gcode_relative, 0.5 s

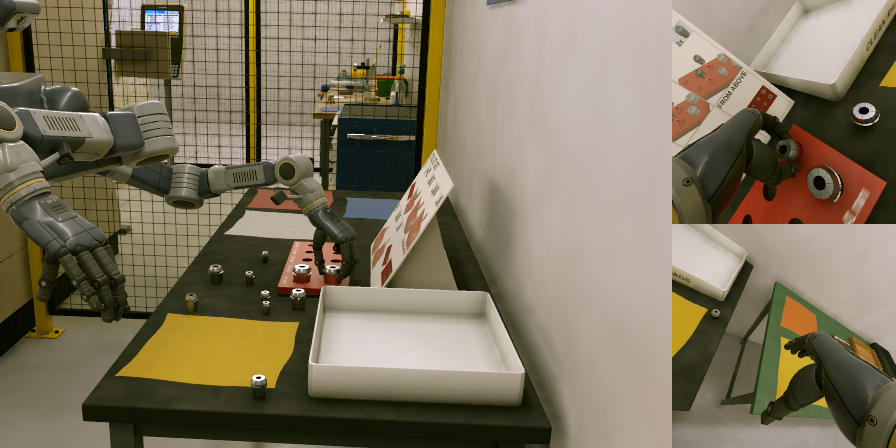R 360 -393 213, 0 0 -100, 96 -28 0, 96, tips 15 -12 123, 21 106 124, 4 106 125, -13 107 122, -28 104 102. L 646 224 46, 0 0 -100, -90 45 0, 33, tips 15 -21 124, 24 -69 125, 7 -69 126, -10 -43 56, -22 -42 51. Base. Camera 721 -1202 554, -5 96 -27, 100 6 2

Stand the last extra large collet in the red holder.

T1 G91 G1 X-0.3 Y-0.1 Z0.1
T2 G91 G1 X0.1 Y0.3 Z-2.2 A0.0 B0.0 C0.0 S30.4
T2 M100 (thumb) -1.9 22.1 5.4
T2 M100 (index) 0.9 -11.9 2.6
T2 M100 (middle) 0.3 -10.9 3.4
